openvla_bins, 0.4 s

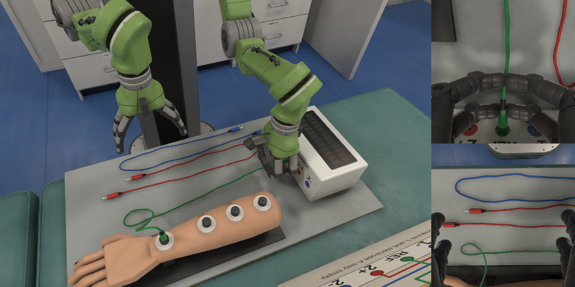R -151 -22 639, 0 65 76, 93 -28 24, 126, tips 18 -74 147, 18 74 147, -18 74 147, -18 -74 147. L 145 60 701, -1 65 76, -34 -71 61, 0, tips 18 7 131, 18 -4 131, -18 -10 129, -18 11 129. Base. Camera 612, 0 -65 -76

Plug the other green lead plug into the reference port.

128 128 128 128 128 128 255 128 128 128 128 128 128 128 128 128 128 128 128 130 127 129 128 128 128 0 128 128 128 128 128 128 128 128 128 128 128 128 128 128 128
